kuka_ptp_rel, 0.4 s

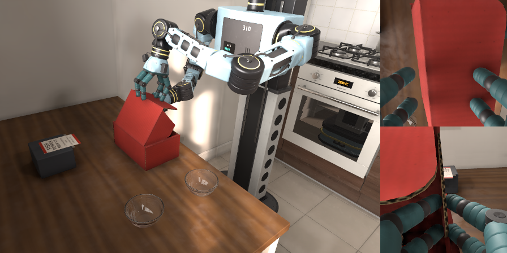R joints -13 27 -37 121 -62 -47 168, 480 -144 127, 99 -3 -14, -4 -100 -3, 0, tips 18 -8 131, 19 8 131, -19 10 131, -19 -7 131. L joints 75 5 -72 89 58 -103 75, 484 -51 218, 27 0 -96, -96 0 -27, 59, tips 19 38 131, 19 -37 131, -19 -37 131, -19 38 131. Torso joints 659. Base. Camera 949 720 588, -57 -67 -48, -78 62 6

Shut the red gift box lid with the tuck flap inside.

R: GRIP(20.4)
R: SET_thumb({thumb_x 0.0, thumb_y -8.9, thumb_z 0.1})
R: SET_index({index_x 0.0, index_y 11.1, index_z 0.6})
R: SET_middle({middle_x 0.0, middle_y 9.1, middle_z -0.2})
R: SET_ring({ring_x 0.0, ring_y -10.2, ring_z 0.3})
L: PTP_REL {A1 -0.02, A2 -0.02, A3 0.02, A4 -0.07, A5 -0.02, A6 0.01, A7 -0.06}
L: GRIP(60.0)
L: SET_thumb({thumb_x 0.1, thumb_y -1.0, thumb_z -0.2})
